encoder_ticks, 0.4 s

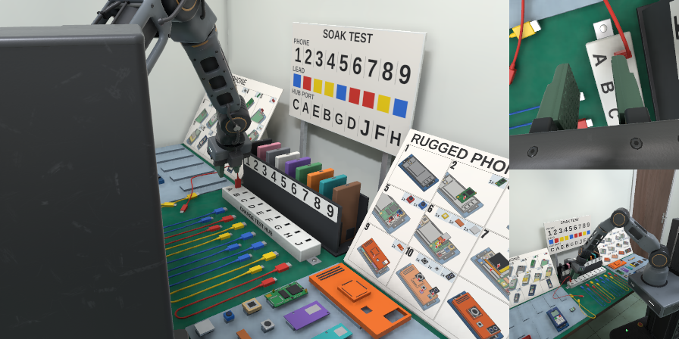R joints 41 42 102 56 22 -102, 500 -303 902, 48 -1 -88, 17 -98 10, 32. Torso joints 548. Base. Camera -443 -107 1307, 88 -25 -39, -28 -96 0
2512,2527,3213,2680,2295,887,32,548,0,0,2048

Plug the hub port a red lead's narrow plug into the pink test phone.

2467,2489,3230,2399,2390,1326,32,548,0,0,2048
